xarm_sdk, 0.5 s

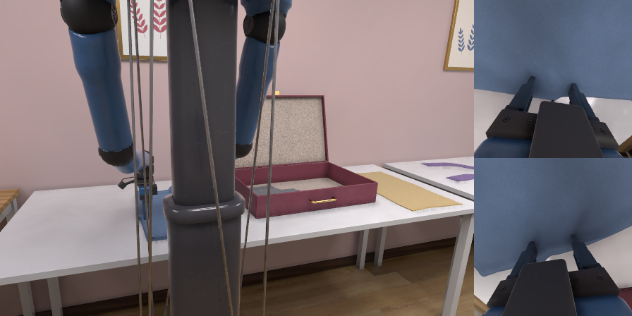R 481 -102 23, 0 0 -100, 100 -1 0, 69. L 482 103 23, 0 0 -100, -100 1 0, 69. Base. Camera -766 146 566, 92 -31 -25, -32 -95 2
right.set_servo_cartesian([481.5, -102.2, 22.9, -179.9, 0.0, 89.5])
right.set_gripper_position(626)
left.set_servo_cartesian([482.0, 103.0, 23.5, 179.9, -0.1, -90.4])
left.set_gripper_position(623)
base.move(0.0, 0.0, 0.0)

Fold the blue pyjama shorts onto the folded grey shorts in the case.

right.set_servo_cartesian([481.2, -102.0, 17.9, -179.9, 0.0, 89.5])
left.set_servo_cartesian([482.2, 103.1, 16.4, 180.0, -0.1, -90.3])
base.move(0.0, 0.1, 0.0)
